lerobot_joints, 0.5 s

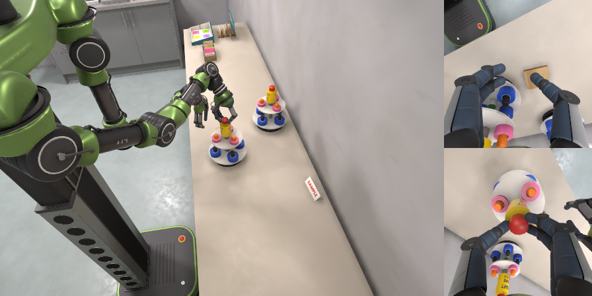R joints -55 49 50 -40 -98 -95, 511 273 247, -1 0 -100, -80 60 1, 23, tips 0 -20 145, 12 19 146, -12 20 146. L joints 24 -9 116 -25 -74 -142, 405 412 131, 0 0 -100, 47 88 0, 41, tips 0 30 146, 12 -29 147, -12 -28 146. Torso joints 780. Base. Camera 438 -641 1044, 3 68 -73, 99 -13 -7
{"right_j1.pos": -55.0, "right_j2.pos": 49.1, "right_j3.pos": 50.1, "right_j4.pos": -40.1, "right_j5.pos": -98.3, "right_j6.pos": -94.5, "right_grip.pos": 18, "right_thumb_x.pos": 0.0, "right_thumb_y.pos": -20.4, "right_thumb_z.pos": 144.5, "right_index_x.pos": 11.5, "right_index_y.pos": 19.2, "right_index_z.pos": 145.6, "right_middle_x.pos": -11.5, "right_middle_y.pos": 20.1, "right_middle_z.pos": 145.9, "left_j1.pos": 23.5, "left_j2.pos": -9.3, "left_j3.pos": 115.6, "left_j4.pos": -24.6, "left_j5.pos": -74.2, "left_j6.pos": -141.9, "left_grip.pos": 32, "left_thumb_x.pos": 0.0, "left_thumb_y.pos": 29.6, "left_thumb_z.pos": 145.8, "left_index_x.pos": 11.5, "left_index_y.pos": -28.8, "left_index_z.pos": 147.1, "left_middle_x.pos": -11.5, "left_middle_y.pos": -28.0, "left_middle_z.pos": 146.1, "t1.pos": 780.1, "forward.pos": 0.0, "left.pos": 0.0, "turn_left.pos": 0.0}

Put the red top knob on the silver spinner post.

{"right_j1.pos": -54.9, "right_j2.pos": 52.2, "right_j3.pos": 44.2, "right_j4.pos": -40.1, "right_j5.pos": -103.1, "right_j6.pos": -84.5, "right_grip.pos": 23, "right_thumb_x.pos": 0.0, "right_thumb_y.pos": -23.3, "right_thumb_z.pos": 144.7, "right_index_x.pos": 11.5, "right_index_y.pos": 22.6, "right_index_z.pos": 146.0, "right_middle_x.pos": -11.5, "right_middle_y.pos": 23.4, "right_middle_z.pos": 146.3, "left_j1.pos": 23.5, "left_j2.pos": -9.4, "left_j3.pos": 115.8, "left_j4.pos": -24.6, "left_j5.pos": -74.3, "left_j6.pos": -141.9, "left_grip.pos": 32, "left_thumb_x.pos": 0.0, "left_thumb_y.pos": 29.5, "left_thumb_z.pos": 145.0, "left_index_x.pos": 11.5, "left_index_y.pos": -28.7, "left_index_z.pos": 147.1, "left_middle_x.pos": -11.5, "left_middle_y.pos": -28.1, "left_middle_z.pos": 146.1, "t1.pos": 780.1, "forward.pos": 0.0, "left.pos": 0.0, "turn_left.pos": 0.0}
